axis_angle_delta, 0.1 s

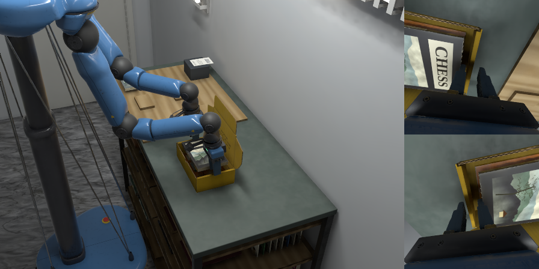R 477 -432 91, 10 -1 -99, 0 100 -1, 27. L 477 -201 89, 9 1 -100, -1 100 1, 27. Base. Camera -40 -1600 1189, 30 75 -59, 93 -36 1

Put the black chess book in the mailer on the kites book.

right position: 0.0 0.0 -2.7; rotation: 0.98 -0.20 0.05 0.4; gripper: 2.9
left position: 0.0 -0.6 -2.5; rotation: -0.93 -0.27 -0.25 1.0; gripper: 2.9
base: 0.0 0.0 0.0
